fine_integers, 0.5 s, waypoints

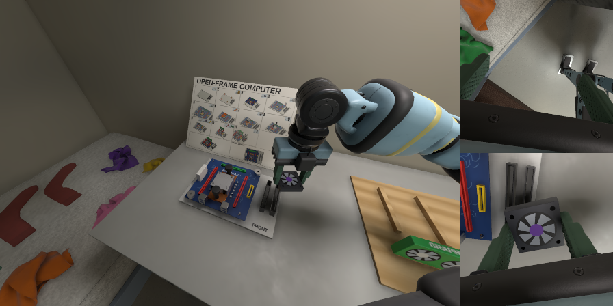R 450 -213 125, -1 0 -100, -18 -98 0, 57. L 358 460 102, -1 0 -100, 0 -100 0, 110. Base. Camera 220 -14 444, 74 -13 -66, -17 -99 0
44954,-21336,12461,31250,-2805,-152,5666,35793,46009,10238,31393,-5,-117,11000,0,0,0

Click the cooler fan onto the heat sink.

50731,-8033,12757,30702,-6685,-13,4832,35788,46021,10245,31383,-5,-112,11000,3,8,-1
